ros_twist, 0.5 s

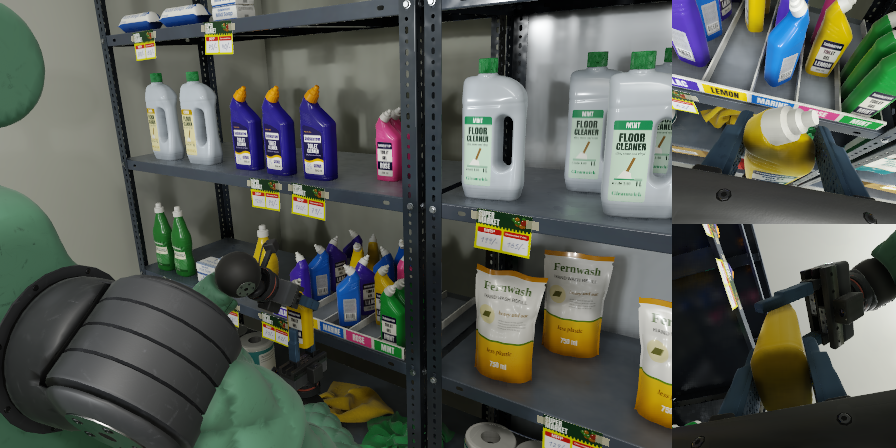R 722 -27 66, 0 -1 100, -97 26 0, 36. L 732 -30 132, 78 -21 -59, -26 -97 0, 56. Base. Camera -236 -583 642, 86 41 -29, 41 -91 -6

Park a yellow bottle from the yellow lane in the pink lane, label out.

right_twist: {linear: {x: 0.000, y: -0.001, z: 0.000}, angular: {x: 0.00, y: -0.02, z: 0.00}}
right_gripper: {position: 0.055}
left_twist: {linear: {x: -0.001, y: 0.002, z: 0.000}, angular: {x: 0.00, y: 0.00, z: 0.00}}
left_gripper: {position: 0.046}
cmd_vel: {linear: {x: 0.000, y: 0.000}, angular: {z: 0.000}}
